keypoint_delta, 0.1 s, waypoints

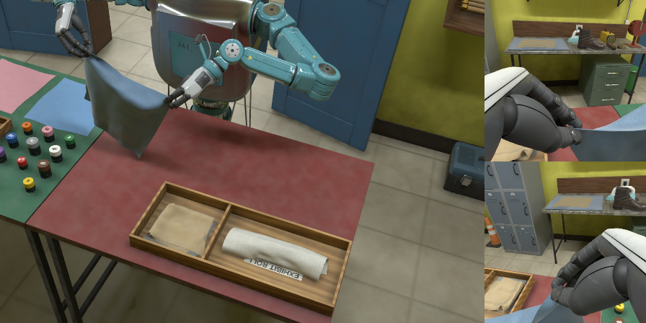R -373 867 1281, 64 71 -29, -42 1 -91, 0, tips 15 44 123, 21 54 125, 4 54 125. L -148 982 1219, -71 70 7, 18 9 98, 0, tips 15 -39 125, 23 -50 126, 5 -49 126. Base. Camera 2025, 4 70 71, 100 -6 0

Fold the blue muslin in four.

R487525519507495510509495509t501510496i500490496m500497499 L492475507526521511522522512t502481492i497513494m500506497 B500500500
